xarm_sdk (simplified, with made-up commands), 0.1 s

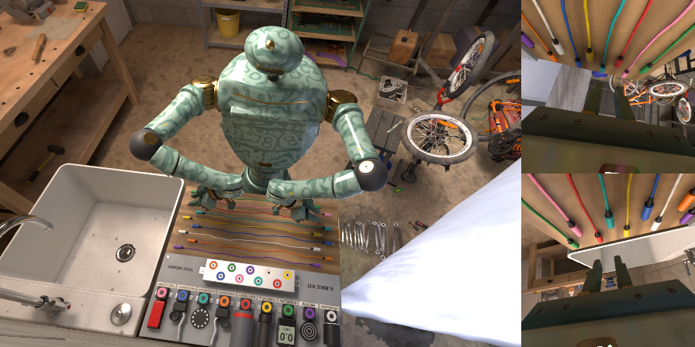R 372 -250 76, 0 -74 -67, 100 0 0, 23. L 370 217 76, 0 73 -68, -100 -1 0, 23. Base. Camera 823 40 997, -55 -5 -83, -13 99 3
right.set_servo_cartesian([372.3, -249.9, 76.3, 179.9, 47.6, 90.1])
right.set_gripper_position(179)
left.set_servo_cartesian([370.1, 217.1, 76.2, -179.7, 47.1, -89.3])
left.set_gripper_position(178)
base.move(0.0, 0.0, 0.0)

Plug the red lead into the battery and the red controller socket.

right.set_servo_cartesian([364.0, -256.7, 49.2, 180.6, 51.6, 91.1])
left.set_servo_cartesian([359.9, 216.0, 49.0, -179.4, 51.5, -89.1])
base.move(-0.1, 0.0, 0.0)
